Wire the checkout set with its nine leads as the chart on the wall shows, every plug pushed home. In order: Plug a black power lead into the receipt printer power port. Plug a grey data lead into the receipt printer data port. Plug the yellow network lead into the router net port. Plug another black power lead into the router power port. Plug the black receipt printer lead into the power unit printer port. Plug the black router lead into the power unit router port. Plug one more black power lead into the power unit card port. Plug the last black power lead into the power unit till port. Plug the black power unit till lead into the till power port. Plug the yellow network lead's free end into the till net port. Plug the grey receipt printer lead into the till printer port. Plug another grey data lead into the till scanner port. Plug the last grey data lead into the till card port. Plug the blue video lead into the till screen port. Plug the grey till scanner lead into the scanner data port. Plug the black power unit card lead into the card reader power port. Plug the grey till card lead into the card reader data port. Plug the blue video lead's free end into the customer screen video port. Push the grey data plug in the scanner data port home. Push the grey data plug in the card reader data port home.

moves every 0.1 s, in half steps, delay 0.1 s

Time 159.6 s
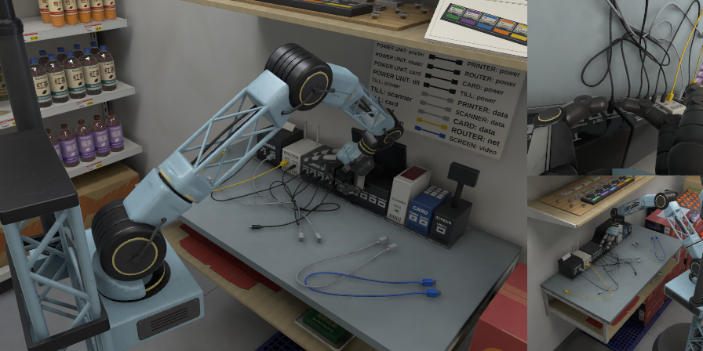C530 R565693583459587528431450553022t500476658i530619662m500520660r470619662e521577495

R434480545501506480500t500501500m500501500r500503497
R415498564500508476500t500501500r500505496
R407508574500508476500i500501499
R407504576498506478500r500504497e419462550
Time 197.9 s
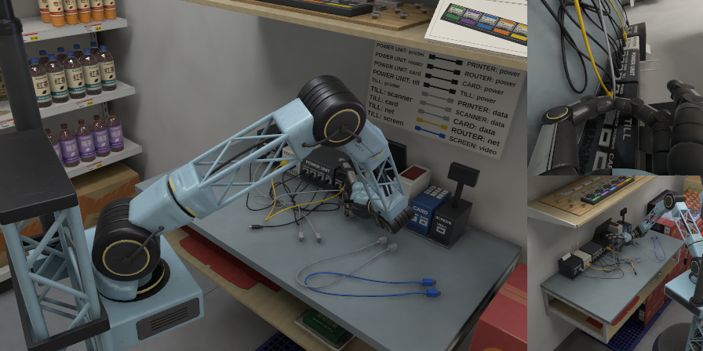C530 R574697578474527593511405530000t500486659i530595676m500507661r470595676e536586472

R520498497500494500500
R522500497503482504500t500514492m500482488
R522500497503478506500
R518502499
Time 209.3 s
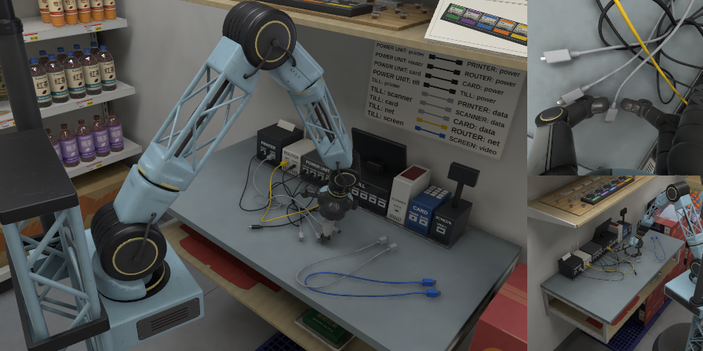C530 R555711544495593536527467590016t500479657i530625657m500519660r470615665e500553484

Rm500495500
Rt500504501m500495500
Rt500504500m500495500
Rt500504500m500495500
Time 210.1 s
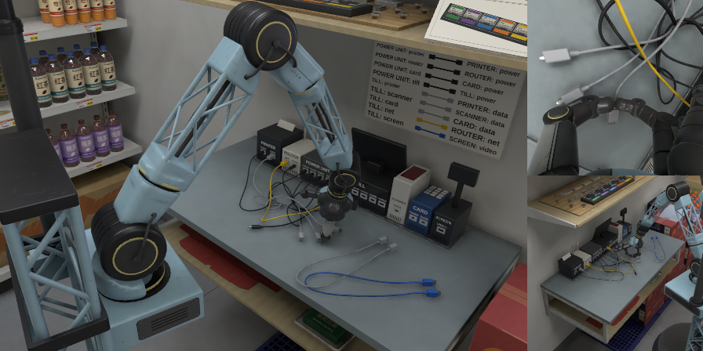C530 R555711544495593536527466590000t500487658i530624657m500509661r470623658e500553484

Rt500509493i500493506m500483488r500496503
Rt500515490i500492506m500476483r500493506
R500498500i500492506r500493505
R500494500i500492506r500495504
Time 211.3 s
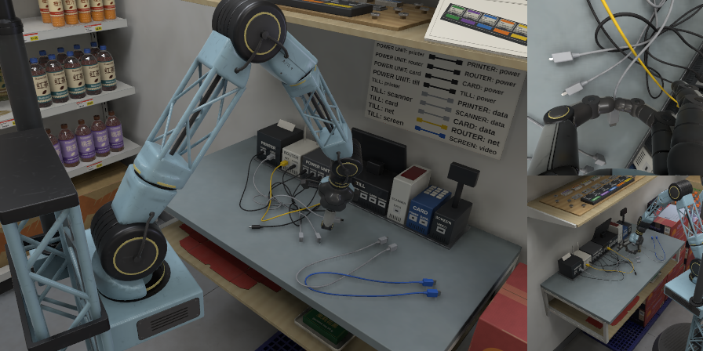C530 R555702544495593536527466590000t500488658i530599674m500508661r470601674e495549482

Rr500497501
Rr500496502
hold
R500492502500498500500t500517488m500473479
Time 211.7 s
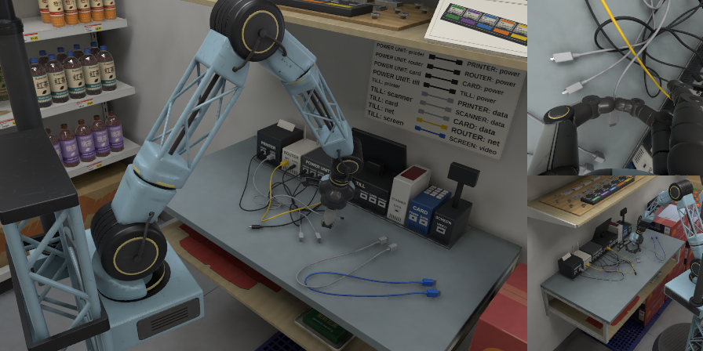C530 R555701544495593536527466590000t500488658i530595676m500508661r470596676e494548482

R503476504500492500500t500518487m500472478r500499500
R508472511500482498500
R514484522500466498500m500471478
R520496535502456498500e531524519
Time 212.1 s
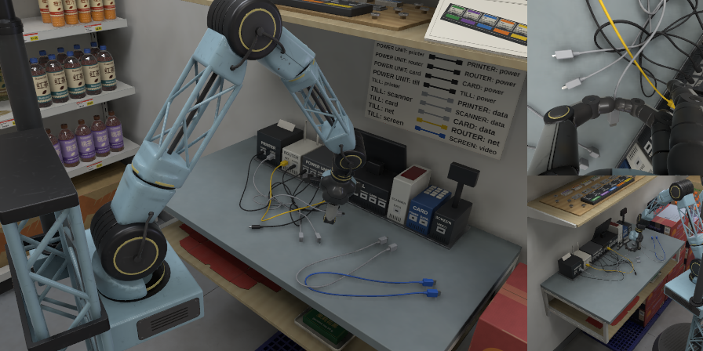C530 R556697546493593536517466592000t500488658i530595676m500508661r470594676e494548482

R525494545504452497500
R527492552506452497500
R527498556506452499500
R524504551504452499500
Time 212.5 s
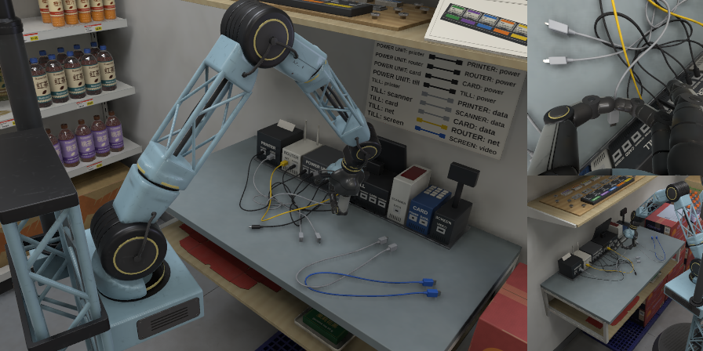C530 R561695556482592534483463591000t500488658i530595676m500507661r470594676e503556487

R518500538504452497500
R514496524504452497500
R515496518502452500500
R520506521502454500500
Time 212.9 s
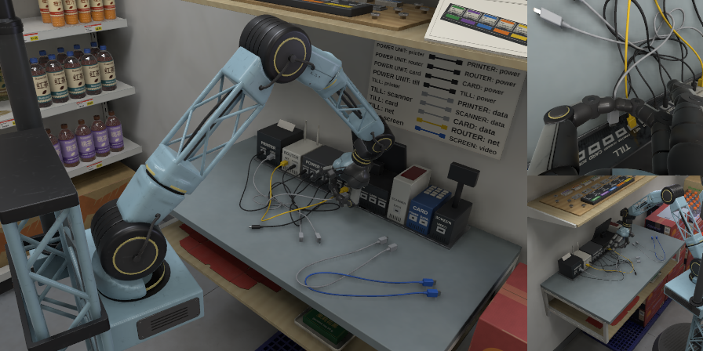C530 R564695563473592528455462580000t500488658i530595676m500507661r470594676e509562489

R525518526502460498500
R525524526500474498500
R520524523500488500500
R514518514500496500500e511524518
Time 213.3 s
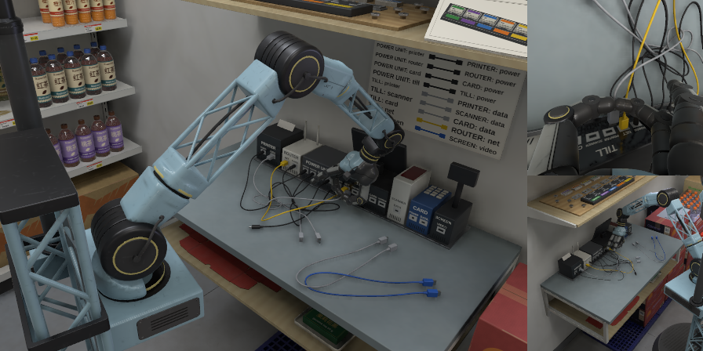C530 R569698568466592520433462564000t500488658i530595676m500507661r470594676e517571494

R507508505
hold
hold
hold
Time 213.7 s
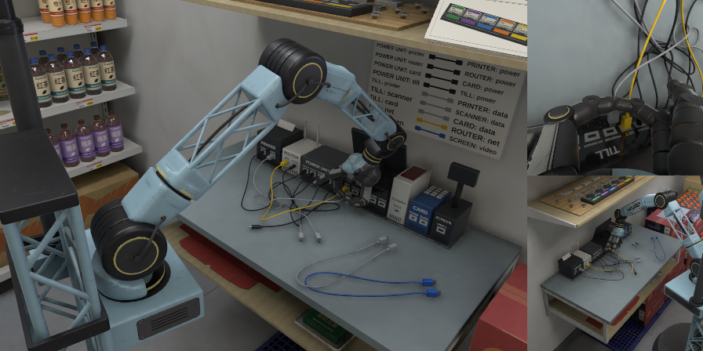C530 R571700570466592519432461563000t500488658i530595676m500507661r470594676e518574496

R507502503t500516490i500499500m500475482
R511504506502500502500t500513492m500479486
R514504510501500504500t500512493m500481488
R514504510501500504500t500510493m500483489
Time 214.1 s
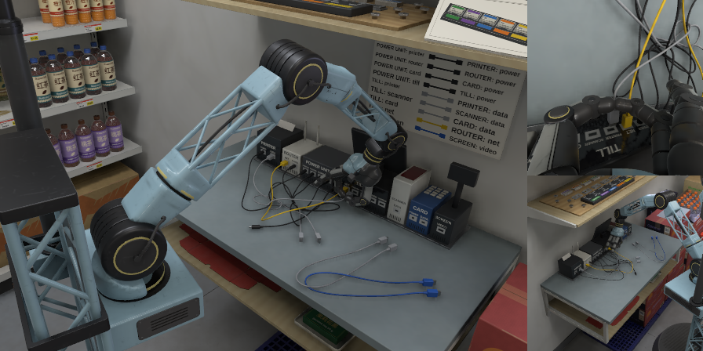C530 R572701571465591520433460562000t500488659i530594677m500507661r470594676e520577497

R510504511t500509494m500485490
R505504505m500486491
R503502504t500508495
R501502504m500487492
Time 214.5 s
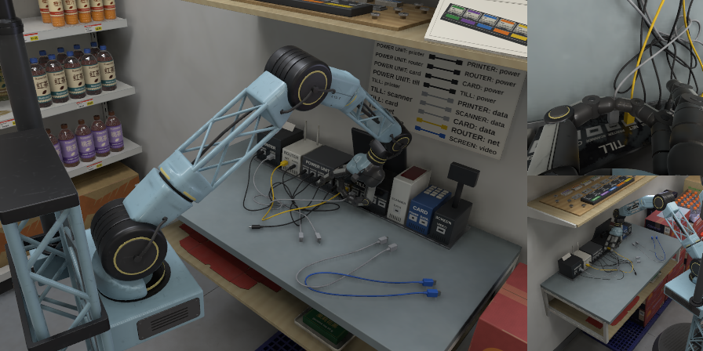C530 R574702572464591520433460562000t500488659i530594677m500507661r470594676e521579498

R503502506
Rm500488492
R503500504
Rm500488493
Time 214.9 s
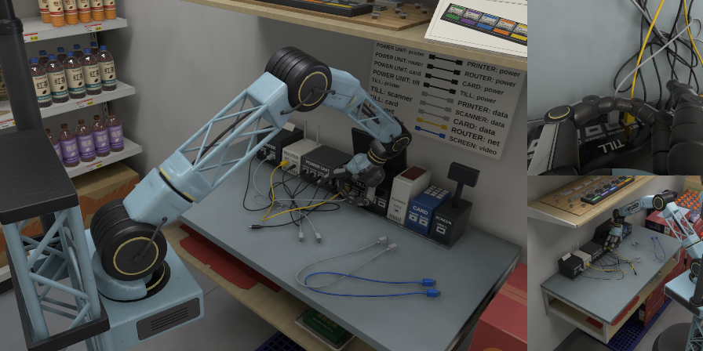C530 R574702573464591520433460562000t500488659i530594677m500507661r470594676e522579498

hold
Rt500507496
R502500502t500508495i500502499m500486492r500501500
R505500505t500512492m500481487
R507500507
R509498507500498498500
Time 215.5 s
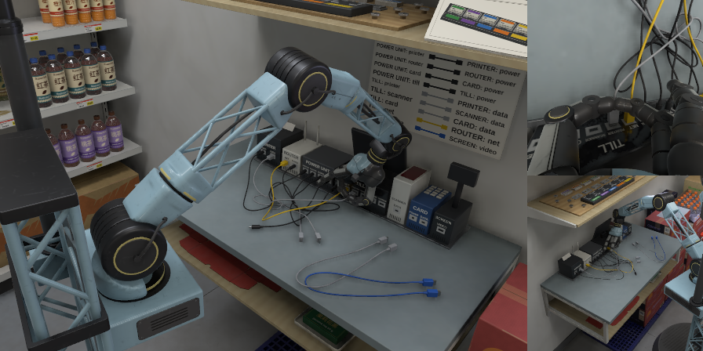C530 R574702573464591520433459562000t500488659i530595676m500507661r470595676e522580498

R509496505499498494500i500499500r500499500
R509494507
R509494507499500494500
hold
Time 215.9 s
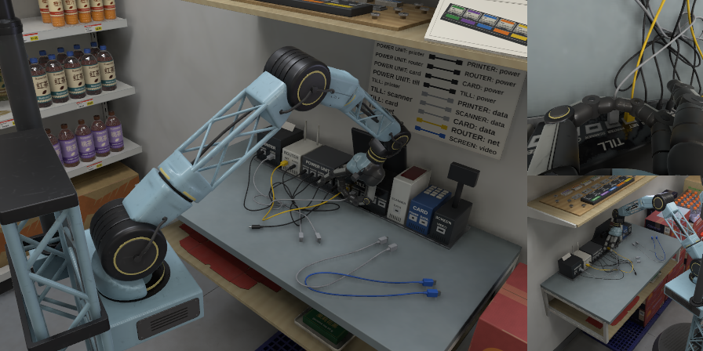C530 R575702573466592519432461562000t500488659i530594676m500507661r470594676e521579499

hold
hold
hold
R507498505506498499500
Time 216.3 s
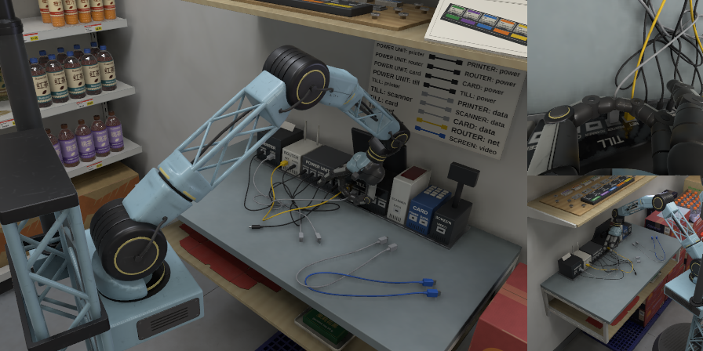C530 R576702574467592519431463562000t500488659i530594676m500507661r470594676e521579499

R509496507512498498500
R511496506516498497500
R509496507518496497500
R511496508516496497500
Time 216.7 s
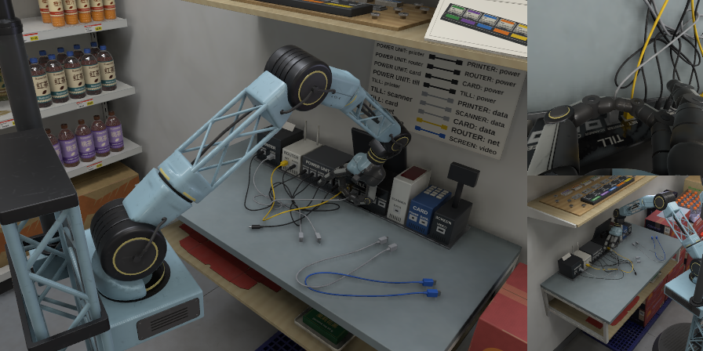C530 R576702574467591524430459559000t500488659i530594676m500507661r470594676e522578496

hold
hold
R512496510
hold
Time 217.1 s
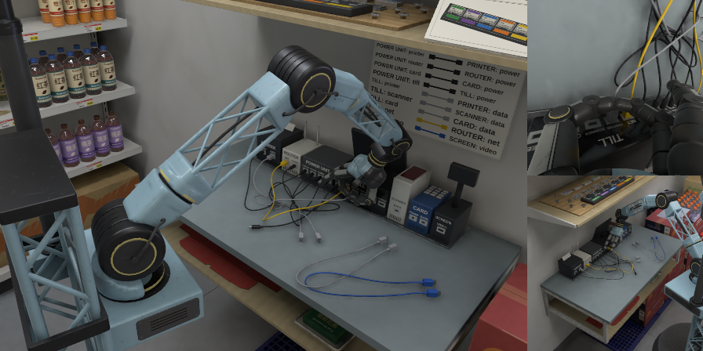C530 R576702574467590529429456555000t500488659i530594676m500507661r470594676e523578493

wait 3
R509496507t500510492i500503499m500483488r500503499
R505496503t500501496i500512494m500496494r500513493
R502496502t500490500i500522488m500510498r500519489
R502496500t500487499i500521487m500516499r500522486
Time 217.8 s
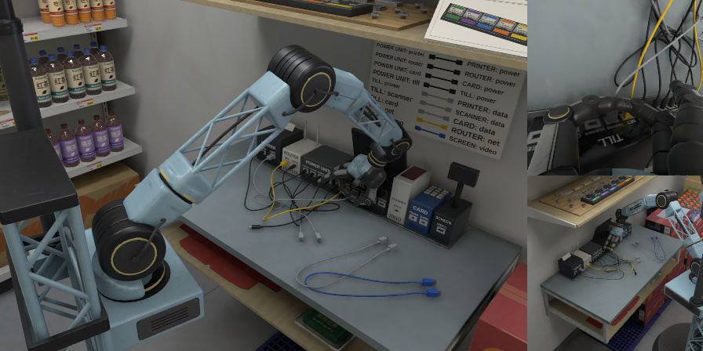C530 R576701574467590530429456555000t500487658i530601673m500508660r470601673e523577493

R499496496t500486500i500516489m500517501r500519486
R497494494t500492500i500511491m500510501r500513491
R501488492t500497500m500503500
R502480489
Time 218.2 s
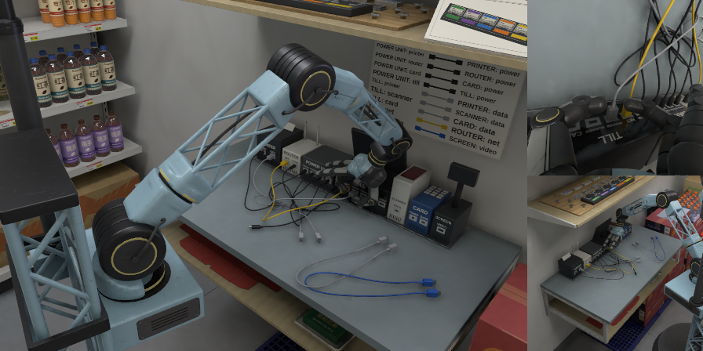C530 R576700574468590530428456554026t500474658i530622659m500524660r470623658e522576492

R506468485m500499500
R509460480500502500500
R508456472498514500500
R503462465496526499500
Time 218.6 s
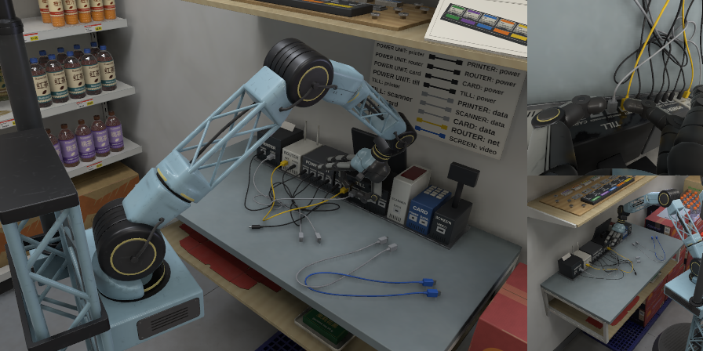C530 R578692569469590531431456558026t500474658i530624657m500523660r470625657e519571488

R490476465491540497500
R478496465490550500500
R473510468490554500500
R472514466489554498500
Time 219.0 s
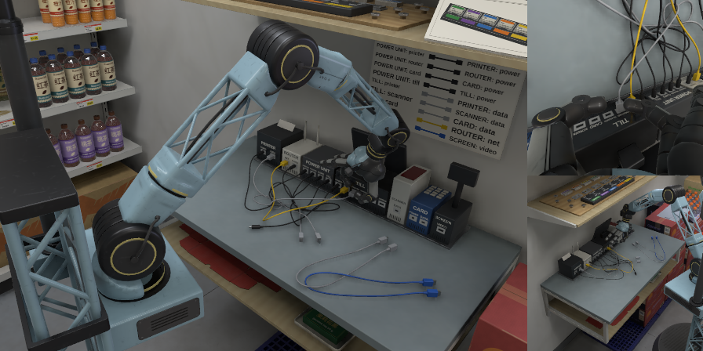C530 R574691562481592533455462581026t500474658i530624657m500523660r470625657e509560485

R470512466489554498500e439456510
R470510466489554498500
R470510466489554498500
R471510468489554498500
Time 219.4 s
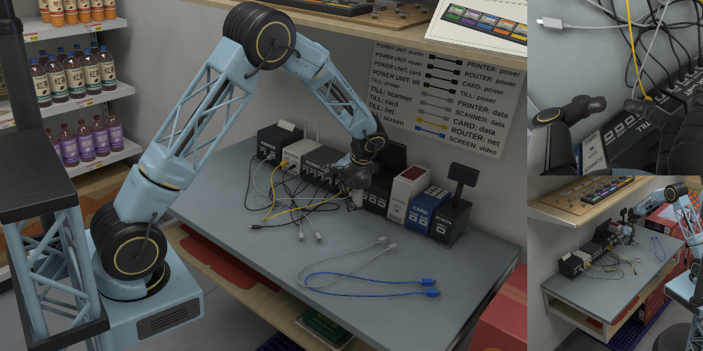C530 R569693555494595532486468594026t500474658i530624657m500523660r470625657e500554486

R471508468489554498500
R473508470488554498500
R475508470486554500500
R473508472486554500500
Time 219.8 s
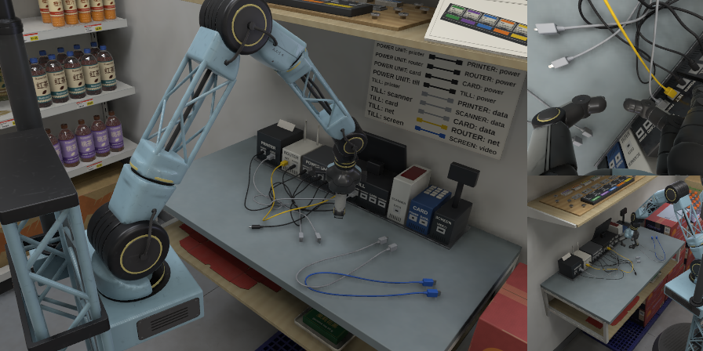C530 R563695547507597523531476592026t500474658i530624657m500523660r470625657e485547492

R473508472486554500500
R475506474486554502500
R478508475486552502500
R478508475486552502500e452508556
